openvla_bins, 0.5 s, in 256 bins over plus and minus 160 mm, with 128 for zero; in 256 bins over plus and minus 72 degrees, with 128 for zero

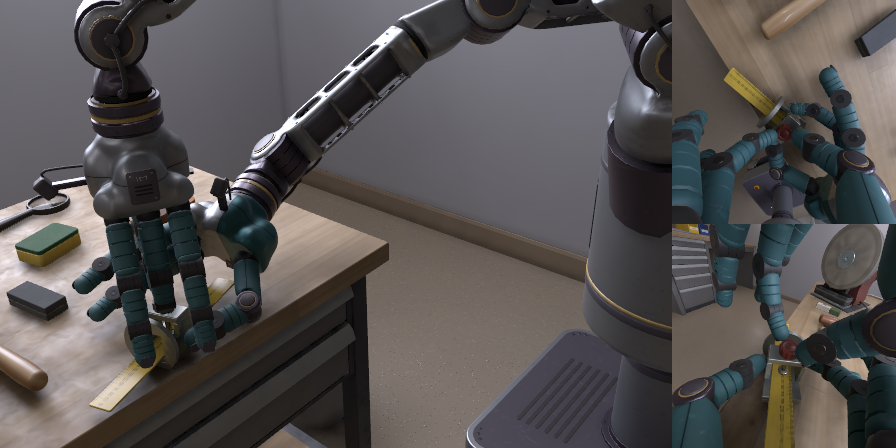R -235 141 999, -40 71 -57, -92 -31 25, 63, tips 0 -45 226, 37 125 232, 0 46 231, -37 125 232. L -239 87 969, 5 88 47, -34 -43 84, 22, tips 0 27 231, 37 -136 227, 0 -23 233, -37 -135 227. Camera 1423, -5 -88 -47

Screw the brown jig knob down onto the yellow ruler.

149 75 156 132 133 127 107 128 118 130 128 157 109 128 135 128 128 157 109 141 94 87 123 121 140 75 128 142 129 128 107 113 128 113 129 128 107 114
